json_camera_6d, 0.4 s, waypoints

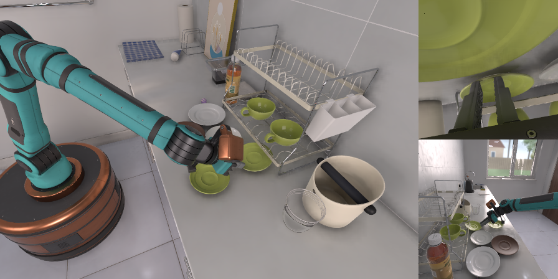R 95 73 678, 70 26 66, -40 -63 67, 17. Camera 1388, 2 -73 -68
{"arm": {"position": [0.095, 0.073, 0.678], "rotation": [-0.595, 0.730, 0.337, -0.396, -0.631, 0.667], "gripper": 0.017}}

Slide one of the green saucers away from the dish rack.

{"arm": {"position": [0.075, 0.080, 0.670], "rotation": [-0.601, 0.728, 0.330, -0.396, -0.629, 0.669], "gripper": 0.017}}
